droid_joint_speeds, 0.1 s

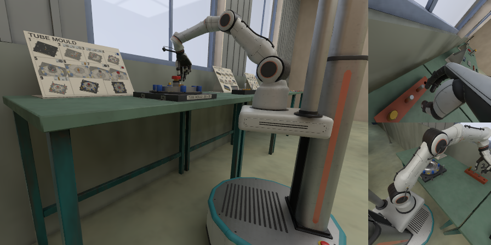R joints 25 38 60 -59 81 51, 679 -413 936, -1 1 -100, 0 -100 -1, 36, tips 21 38 176, 33 95 178, 9 95 178, -14 57 94, -30 55 85. Torso joints 378. Base. Camera 161 920 888, 33 -92 -21, -94 -34 3

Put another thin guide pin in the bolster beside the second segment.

[0.03, 0.06, -0.07, 0.02, -0.01, -0.03, 0.73, 0.000, 0.000, 0.000, 0.000, 0.000, 0.000, 0.000, 0.000, 0.000, 0.000, 0.000, 0.000, 0.000, 0.000, 0.000, 0.000, 0.000, 0.000, 0.00]
